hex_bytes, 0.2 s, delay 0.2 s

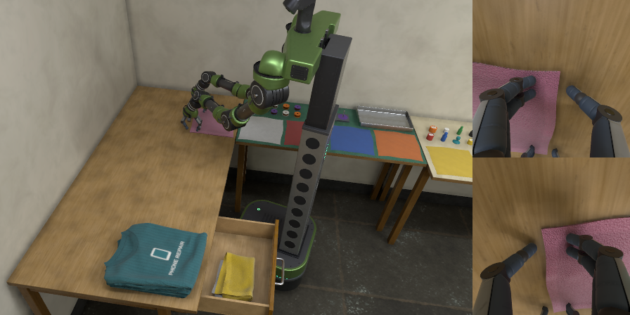R -172 1334 2013, 4 100 -6, 99 -5 -12, 45, tips 0 -31 145, 12 31 146, -12 31 147. L -200 1334 1811, 5 100 5, -99 5 12, 47, tips 0 32 146, 12 -32 147, -12 -31 147. Base. Camera 2113, 3 65 76, 100 -5 0

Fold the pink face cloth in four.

80D816807800800800E358008C87C98007607D78007677E38037D880B800800800FD28007807D38008757DE8008757DF800800800
